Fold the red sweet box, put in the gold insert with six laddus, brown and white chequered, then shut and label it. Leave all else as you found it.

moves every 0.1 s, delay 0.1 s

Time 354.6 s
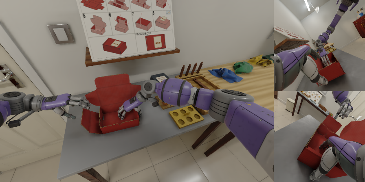C542 R486629338496600501402496479095t515492623i521597626m504607625r487607621e567564303 L428599323554584512421555473075t515497624i524409626m507406625r490460566e382546247 E485542

Ri500501500 L485502497499500502500t500493500i500511500m500512500
L486503497t500495500i500505500m500511500
Ri500501499 L486504497500500501500t500496500i500505500m500505500
Ri499502499 L486505498500500501500m500503500
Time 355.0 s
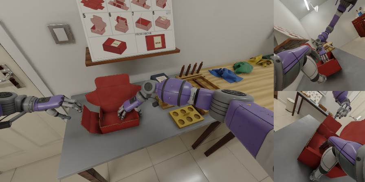C542 R486629338496600501402496479096t515492623i521598627m504607625r487607621e567564303 L421600321552585511420553473054t515489625i524419626m506420625r490460566e381546246 E485542

L486506498499500501500t500497500
L487507498499500501500t500497499i500503499m500504499
Ri500501500 L489509498t501487498i499507499m500507498r500500498
L491512499500500501500t500499500i500499500m500499500r500500501
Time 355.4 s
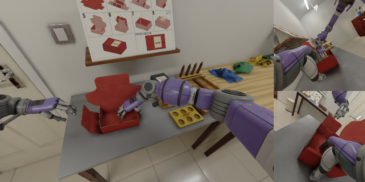C542 R486629338496600501402496479096t515492623i520599626m504607625r487607621e567564302 L415602320550586511419551472046t515484624i524424625m506423625r490460566e381546245 E485542

Ri500499500m501471501 L494514500m500497501r500500501
L496516501r500500501
Ri501499500 L498516501i500499500
Rt500501500 L499516501
